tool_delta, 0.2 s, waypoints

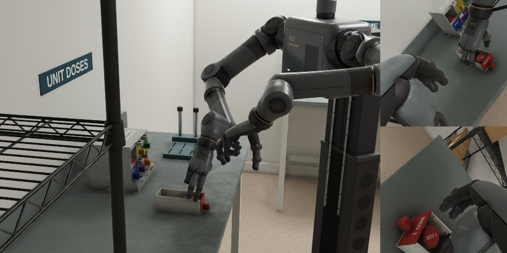R 21 700 1470, -26 96 6, -24 0 -97, 72, tips 16 3 124, 28 91 125, 6 91 125, -13 40 67. L 137 520 1270, 0 100 -1, 86 -1 -52, 72, tips 17 -2 124, 28 -91 125, 6 -91 124, -13 -40 66. Base. Camera 771, 0 31 95, 100 0 0

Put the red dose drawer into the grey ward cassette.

R504501515500499500499t500500500i500500500m500500500r500500500 L500500500500500500501t500500500i500500500m500500500r500500500 B500500500
